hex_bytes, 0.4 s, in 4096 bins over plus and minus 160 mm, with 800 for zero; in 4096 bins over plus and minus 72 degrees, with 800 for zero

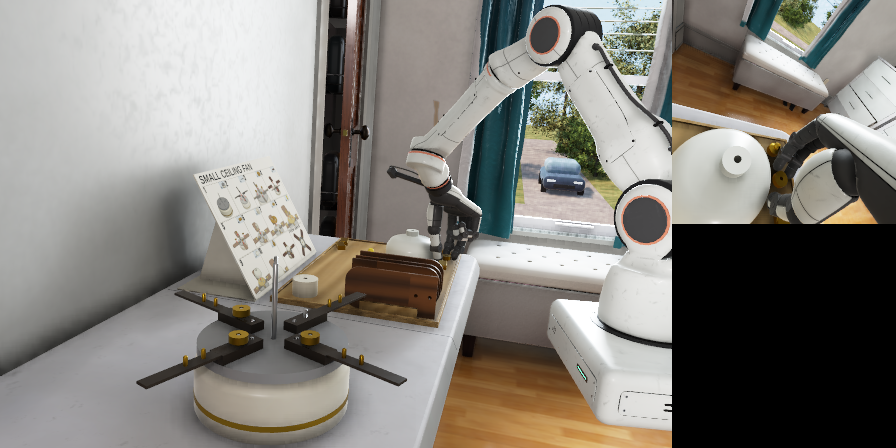R 299 404 1465, 1 100 -1, 72 0 70, 32, tips 20 40 177, 34 93 178, 9 93 178, -14 57 94, -30 55 85. Base. Camera 432, 1 23 97, 100 -5 0

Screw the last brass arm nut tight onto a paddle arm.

800800800800800800DB98068427FD8007808008007817FD800800800800800800800800800
